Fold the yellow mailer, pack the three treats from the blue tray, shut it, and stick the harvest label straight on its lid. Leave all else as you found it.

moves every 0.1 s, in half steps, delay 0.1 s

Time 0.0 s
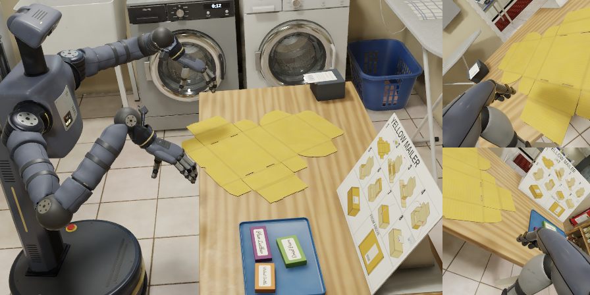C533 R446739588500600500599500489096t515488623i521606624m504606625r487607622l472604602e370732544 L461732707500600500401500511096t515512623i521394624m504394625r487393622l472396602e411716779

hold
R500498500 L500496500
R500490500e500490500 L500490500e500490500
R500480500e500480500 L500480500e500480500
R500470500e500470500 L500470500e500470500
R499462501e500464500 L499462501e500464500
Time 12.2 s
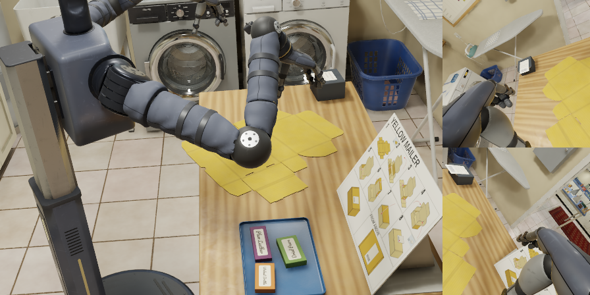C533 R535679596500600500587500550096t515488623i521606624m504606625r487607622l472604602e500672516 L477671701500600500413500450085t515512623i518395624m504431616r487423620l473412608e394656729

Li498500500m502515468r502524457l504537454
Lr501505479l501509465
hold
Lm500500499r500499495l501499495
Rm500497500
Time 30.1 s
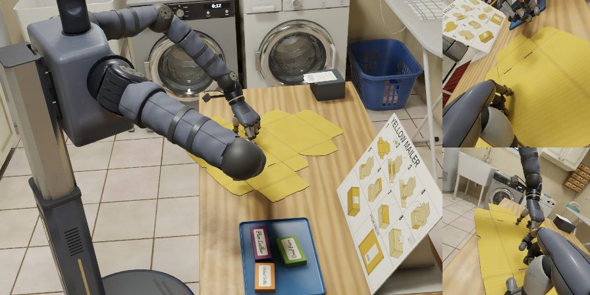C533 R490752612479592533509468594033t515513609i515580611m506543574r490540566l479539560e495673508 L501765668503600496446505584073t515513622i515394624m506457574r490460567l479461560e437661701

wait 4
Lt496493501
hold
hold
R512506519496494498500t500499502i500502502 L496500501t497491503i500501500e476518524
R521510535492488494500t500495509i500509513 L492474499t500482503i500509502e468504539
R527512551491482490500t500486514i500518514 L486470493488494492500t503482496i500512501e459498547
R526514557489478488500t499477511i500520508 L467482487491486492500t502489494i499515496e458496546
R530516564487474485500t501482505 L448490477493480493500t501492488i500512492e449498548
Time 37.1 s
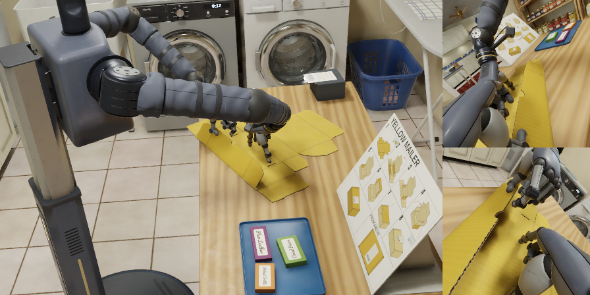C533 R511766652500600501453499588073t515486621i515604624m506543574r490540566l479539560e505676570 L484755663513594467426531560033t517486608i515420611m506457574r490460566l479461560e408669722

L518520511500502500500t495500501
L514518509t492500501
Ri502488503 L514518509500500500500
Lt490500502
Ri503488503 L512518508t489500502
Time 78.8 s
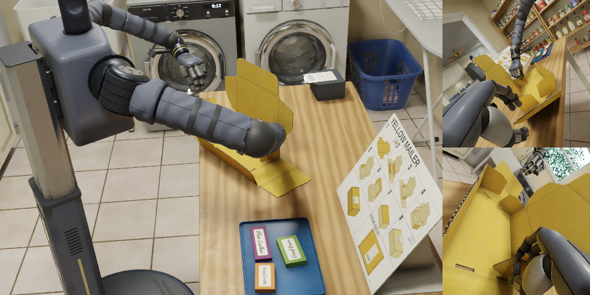C533 R516758641517592534467473590000t518538605i519551609m507545563r490543556l478542551e505679537 L458738721526588459453548574036t515479625i523428625m506428625r490460567l478461560e380663731

Rt503515494 L509562486496500498500
L509546486497500500500
L505526493
hold
hold
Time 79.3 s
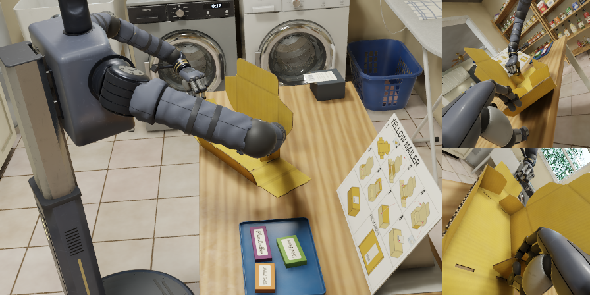C533 R516758641517592534467473590000t518538605i519551609m507545563r490543556l478542551e505679537 L460750718527586456454552572036t515479625i523428625m506429625r490460567l478461560e386674728

Rt503515495i506478476 Lm500498501
R500504500t503514496i506479477 L496504498500498500500m500497501
R503500503t502511497i505480479 L466514501500490500500
R505496506t502510498i505481480 L441524499500482500500e434488510
R505496506t502510498i505483482 L462516491501484499500
Rt502510497i504483483 L499504477m500501500
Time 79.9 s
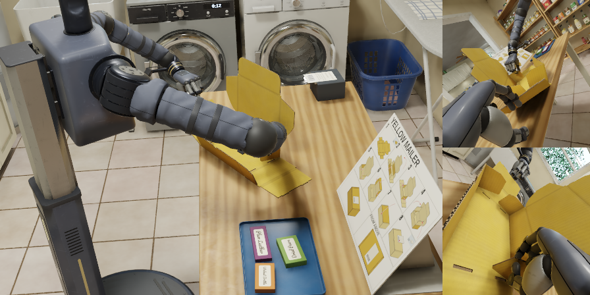C533 R517757642517593534467473590000t518537606i519551608m507545563r490543556l478542551e505679537 L453752718530586458449552569037t515479625i523428625m506427626r490460567l478461560e378672729

Rt502510497i504484485 L520490471
L523480472
Rt502509497i504485486 L525472468
L526466463m500498500
L530464458
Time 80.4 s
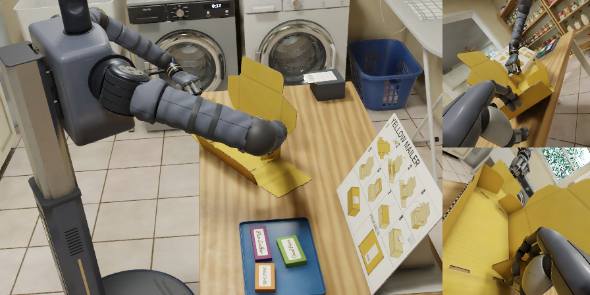C533 R517756642517593534467473590000t518536607i519551608m507545563r490543556l478542551e505679538 L456749711532586460447551568036t515479625i523428625m506429625r490460567l478461560e375669730

L535468453m500497500
L539492447496500498500
L539514444495500497500
L540516443493500495500
L542502442493500495500
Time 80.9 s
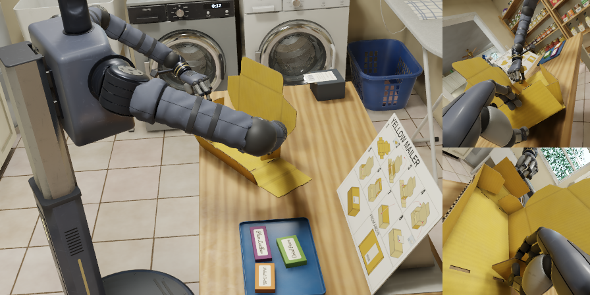C533 R517757642517593534467473590000t518536607i519551608m507545563r490543556l478542551e505679538 L465743700533585458448553567037t515479625i523428625m506426625r490460567l478461560e379669730

L540496446493500495500
L536500450496500496500m500501500
L530508458497500497500i501498500
Ri504486487 L523512466497500497500e527514492
L516514473
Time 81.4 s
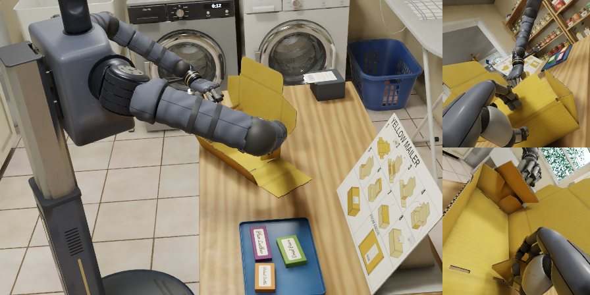C533 R517757642517593534467473590000t518536607i519550608m507545563r490543556l478542551e505679538 L476744684536581453451559564037t515479625i523428625m506427625r490460567l478461560e386674728

L507514478
L501510486i500498501
hold
hold
Lm501499502
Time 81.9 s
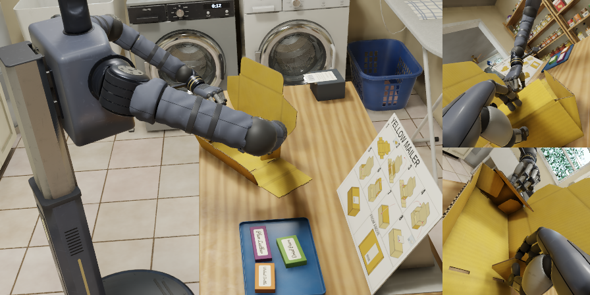C533 R517757642517593534467473590000t518536607i519550608m507545563r490543556l478542551e505679538 L478746680537580453451560563037t515479625i524427625m506428624r490460567l478461560e388676727

Ri503486488
R500500500t501504499i502493495
R500496497t500499500i500500501 Li500501500
R500494497t500498500i500502500 Lm500498501
R503494497t500497500i500503500
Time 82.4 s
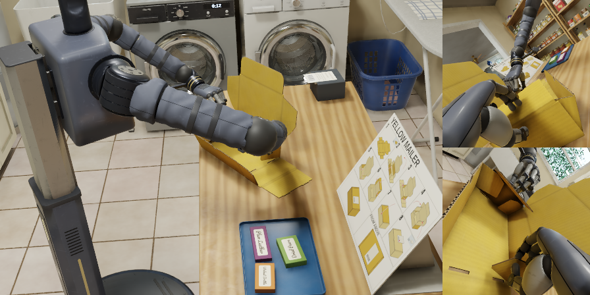C533 R517756642517593534467473590000t518536607i519551608m507545563r490543556l478542551e505678537 L478746680537580453451560563037t515479625i524427626m507428626r490460567l478461560e388676727

R504496496t500496500i499504500
R506496495t500492500i498512500m500500502r500498502l500499502 Lm500501500
R506492492t499491500i498514499m500499506r500499503l501498503
R508486491t500495500m500500507r500498507l501498506 Lm500503499
R508474491t500499500m500500506l500500504
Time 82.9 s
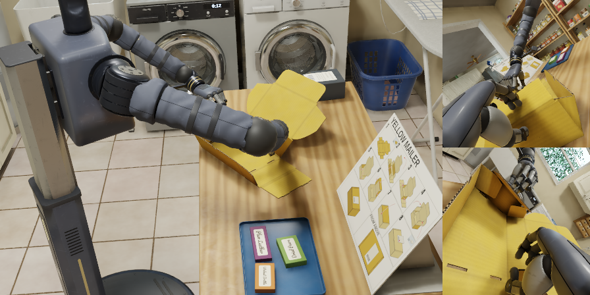C533 R518755640516593534467473590011t517527607i518563608m507544565r490541557l478541553e505678536 L478747679537580453451560563038t515479625i524427626m507425626r490460567l478461560e389676727

R506462492m500500505l500500502 Lm500504499
R503454495m500499504r500500502l500500502
R504452496r500500502
R503462497m500500502r500500502
Rr500500502l500500501 Lm499504499
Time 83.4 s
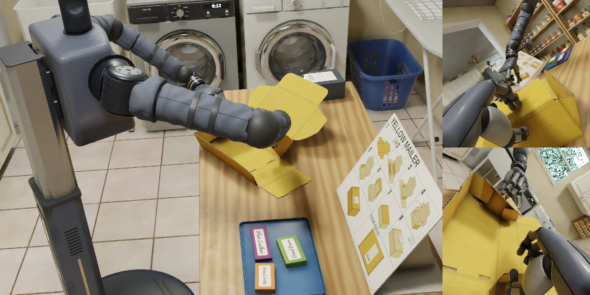C533 R519746639517592534467472590015t517526607i517568608m507544573r490540563l478540558e507669533 L478746679537580453451560563037t515479625i524427626m507426626r490460567l478461560e389676727

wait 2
Rl501499501
hold
Lm501502500
R497496500
hold
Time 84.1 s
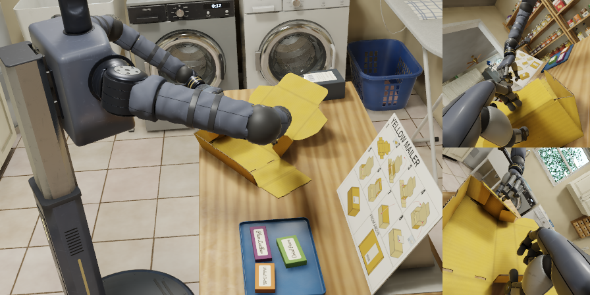C533 R519742638516593534467473590015t517526607i517568608m507544574r490540566l479539560e507668532 L478746679537580453451560563037t515479625i524427626m506428625r490460567l478461560e389676727

hold
hold
Ri500501501
Rt500492508i499512505m499502509r500500503
Rt500472515i500535508m498518529r499504520l501498509
Rt499452508i502549502m497557539r495536546l497513536 Lm500501500
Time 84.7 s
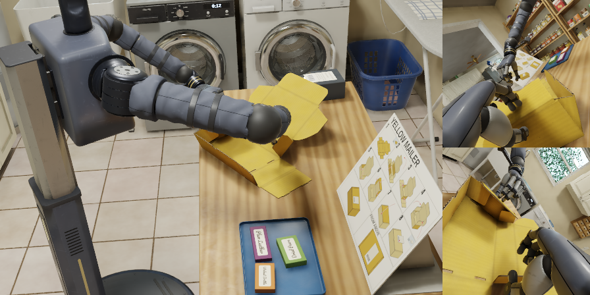C533 R519742638516593534467473590023t517521612i516575612m506545580r490540568l479539560e507667532 L478746679537580453451560563037t515479625i524427626m507428625r490460567l478461560e389676727

Rt495449492i505543495m498580523r494574540l493553543
Rt495466486i504525492m500562504r497580516l489581517
Rt499484488i503513494m501530494r501550496l491569490
Ri501506497m500512495r503520493l497536479
Rr502510494l501511489
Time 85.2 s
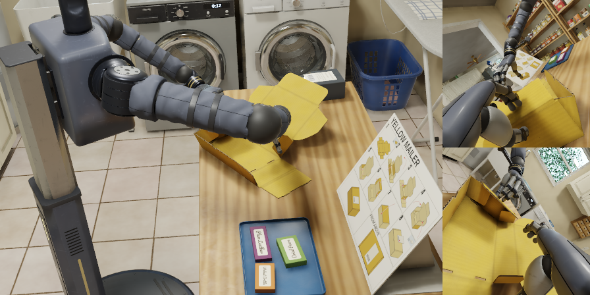C533 R519742638516593534467473590096t514465607i521628608m504625611r486623609l468618592e507667532 L478746679537580453451560563037t515479625i524427626m507428625r490460567l478461560e389676727

R497502500499500501500t501506505i500494505m500495505r501497504l504490509 Lm499501500
R491508502496498501500t500512510i500488510m500488510r500490509l503489510
R487514506493494501500t500511509i500488509m500488509l502489510
R481518509490492504500t500509506i500488508m500488508r500488508l501489508 Lm500501500
R478522511487490506500t500506503i500488507m500488507r500487507l500490507
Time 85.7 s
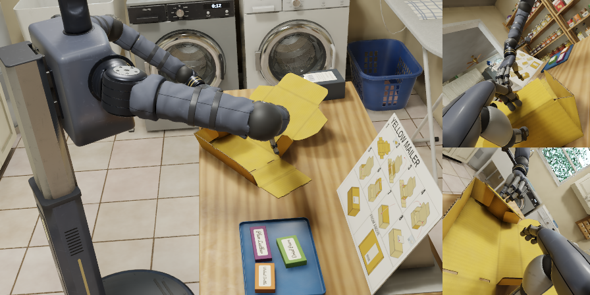C533 R517744639514594531464476590096t515475616i521618617m504618619r487617616l472611597e508666534 L478746679537580453451560563037t515479625i524427626m506428625r490460567l478461560e389676727

R474526510484488506500i500490507m500488506r500487505l500490506
R471528512483488505500t500504502i500490505m500488503r500488502l500492504
R469530514483488505500t500505503i500489503m500489501r500494500l500498501 Li500500499
R468530512483486505500t500507504i500490501m500495500r500495500l500498501
R470530511483486505500t500507504m500496500r500497500 Lm501501500
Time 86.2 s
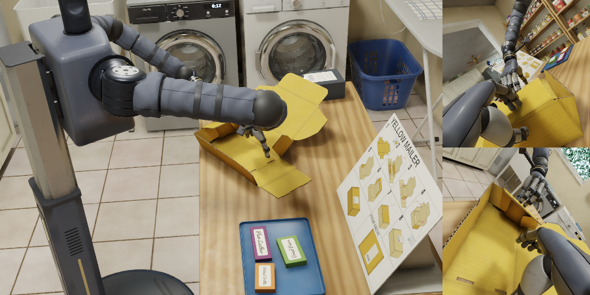C533 R509752642507598518455487589096t515483620i521600625m504599625r487600621l472599605e510665546 L478747679537580453451560563037t515479625i524428625m506427625r490460567l478461560e389676727

R471528512484488506500t500510503i500498500r500497500
R471528512484488506500t500511502 Li500500501
R472526511486488505500t500501500i500498501
R477522510487490503500t500499500i500500501l500502499
R481522506490494504500t500503500l501500500
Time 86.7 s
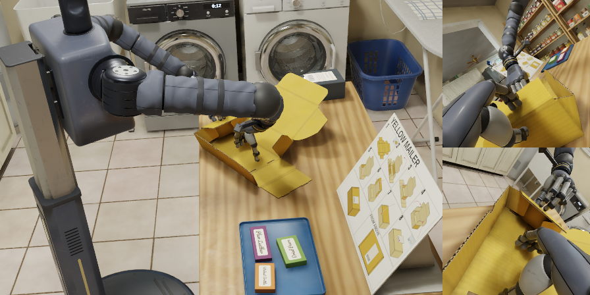C533 R501759644501600503445498584088t515493624i521595626m504597625r488597621l472597606e510666559 L478747679537580453451560563037t515479625i524427626m507427625r490460567l478461560e389676727

R490524504i500501500
R497526500l500499501
R500522500t500501500 Lm499502500
R501518499 L499500501i500501499
R501516499 L496496504
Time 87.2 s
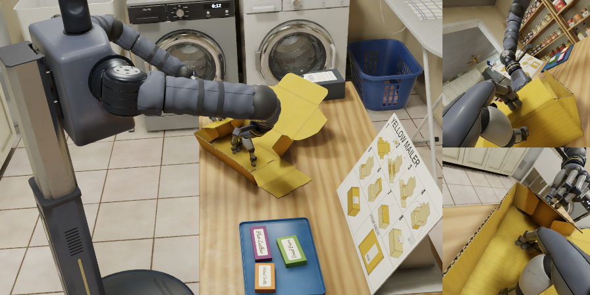C533 R499765645499600501444499583083t515498624i521596626m504596625r488597621l472596606e508670563 L478746679537580453451560563037t515479625i524427626m506427625r490460567l478461560e389676727

R501518499 L489492512501498501500
L483490523
L478490535503500503500i500499501
Rm499502502 L473492545504500504500m501499500
L469494549504500504500
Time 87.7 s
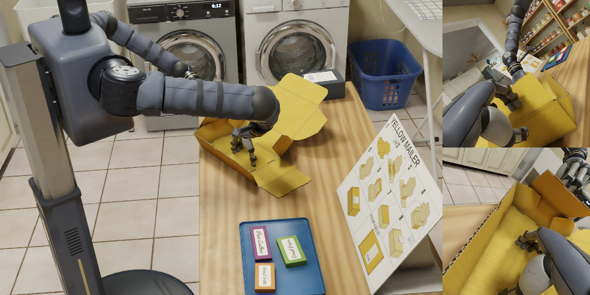C533 R499765645500600501444499583084t515497624i521596626m505595624r488597621l472596607e508671563 L474744684537581454450559564036t515479625i524428625m506429625r490460567l478461560e384673728

Ri500500499m498503502 L464498553505500506500m500499500
R502518496497500500500t500502501 L465496557507500507500
L474488561509500508500
Rt500502501m498504502 L488476562511500509500
L506460558513500512500
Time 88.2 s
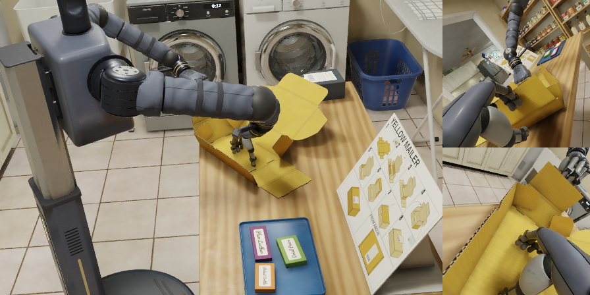C533 R498765645500600501444499583084t515497625i521596625m504595625r488597621l472596607e508671563 L464741700532586460447551567037t515479625i524427626m506428625r490460567l478461560e377667731

L529450541516500515500
Rm498505501 L546452510513500515500
R503520497 L559460482512500516500
Rt500502500m498506501 L571464469512500519500e574452493
L581476465513500521500
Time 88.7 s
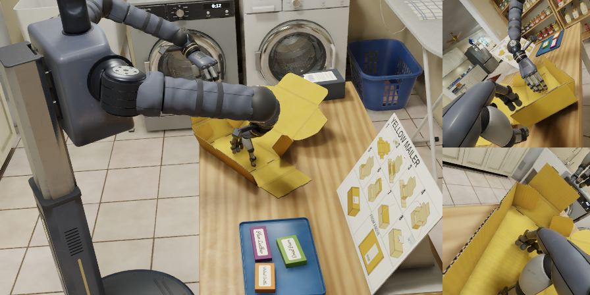C533 R499765645499600501444499583083t515497625i521596625m504595625r488597621l472596607e508671563 L473729704520594471441534573037t515479625i524427626m506428625r490460567l478461560e382656732

L586506464516500521500
L580532467514500519500
Rm498506501 L565542474512500516500
L551544482508498512500
Rt499501500m497506501 L538538485505498509500
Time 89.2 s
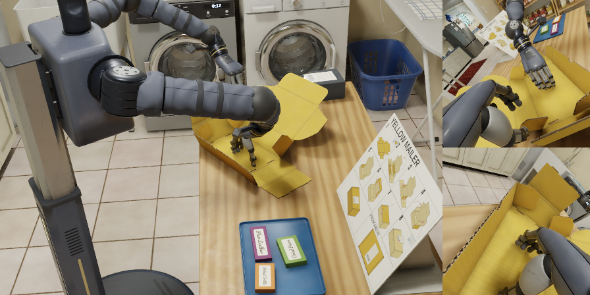C533 R499765645499600501444499583083t515498625i521596625m504595625r488597621l472596607e508671563 L492734696502599483436514576037t515479625i524427626m506428625r490460567l478461560e409650724

L528526489505500506500
Rm497507501 L516514497
hold
hold
hold
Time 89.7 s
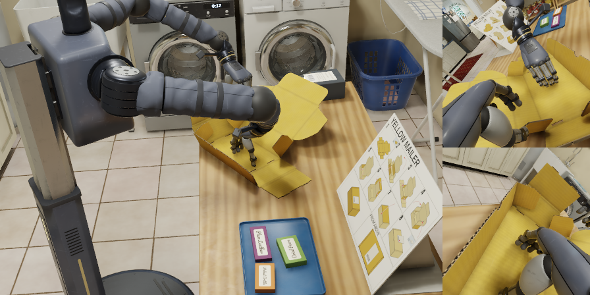C533 R499765645499600501444499582083t515498624i521596625m504595625r488597621l472596607e508671563 L496738694499599486436510576037t515479625i524427626m506428625r490460567l478461560e417653720

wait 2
Rm497508500 L503502503
L503502503499500501500
Rt500501499
L501502501
Rt500501500m499506501
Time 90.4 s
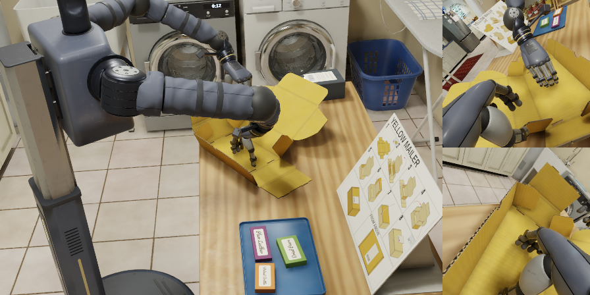C533 R499765645499600501444499583084t515498624i521596625m503597625r488597621l472596607e508671563 L496738694499599485436510576037t515479625i524427626m506428625r490460567l478461560e417653720

Lt500496500i500504500m500503500
L500516506t500494500i500507500m500505500
Rm499505501 L498530510t500494500i500507500m500505500
L499538508t500494500i500507500m500505500
Rt499501501 L503536503t500495500i500507500m500505500
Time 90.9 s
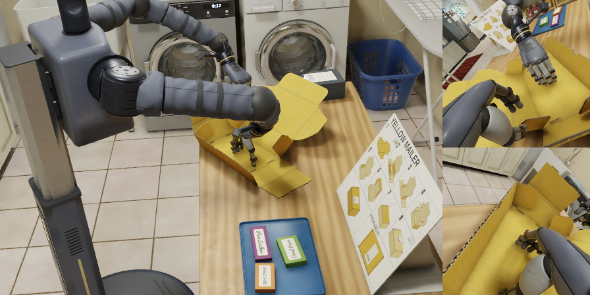C533 R499765645500600501444499583084t515497624i521596625m504597625r488597621l472596607e508671563 L495740695499599485436510576028t515475625i524432626m506431625r490460567l478461560e417655720

Rm499505502 L503530500t500495500i500507500m500505500
L503524500t500495500i500507500m500505500
Rm499505501 L503516503t500495500i500507500m500505500
L503512503t500495500i500507500m500505500
Rm499504501 L503508503t500494500i500506499m500505500
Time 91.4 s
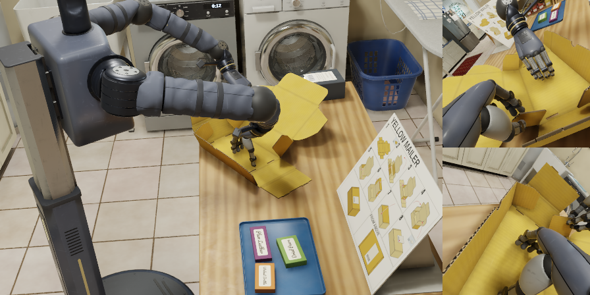C533 R499765645499600502444498583084t516498625i521596625m504597626r488597621l472596607e508671563 L495748695499599485436510576010t515466625i524444626m506440625r490460567l478461560e418660718

Lt500494500m500505500
Rt498501500 Lm500505500
Lt500496499i499503499m500501499
Rt498501500 L503504503t501490496i498506498m500503498r500500498l501500499
Rt498501499 Lt501483494i497509497m500506496r500500497l501500497
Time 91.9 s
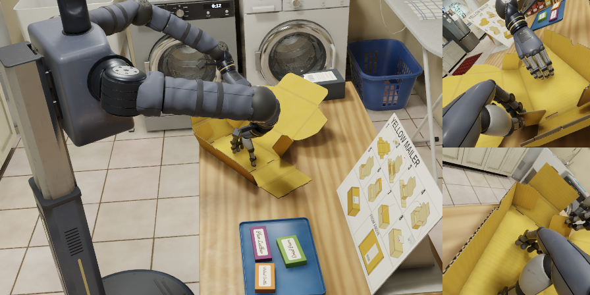C533 R499765645499600501444499583084t515497625i521596625m504597625r488597621l472596607e508671563 L495748695499599485436510576000t515462625i525448626m506445626r490460567l478461560e418660718

L499502499501500499500t502481493i497510496m500508496r500500497
L493502493504500496500r500500497l501500497
Rt498502500m499503501 L487502488506500492500i497511496r500500497l501499497
L481502485509500489500i497510496r500500497
L477504480511498488500r500500497l500500498
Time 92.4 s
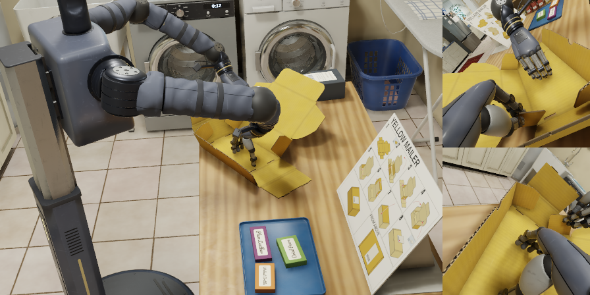C533 R499765645499600502444498583085t515497624i521596625m504597625r488597621l472596607e508671563 L493748693503599489436510576000t515460625i524449626m507446625r490460562l479460555e415659720

L473508476511498485500r500500497l500500498
Rt497502501 L473512476511498485500
L473516476512498487500
L474518477512498487500t504482493r500499498l500499499
L479520479511500488500
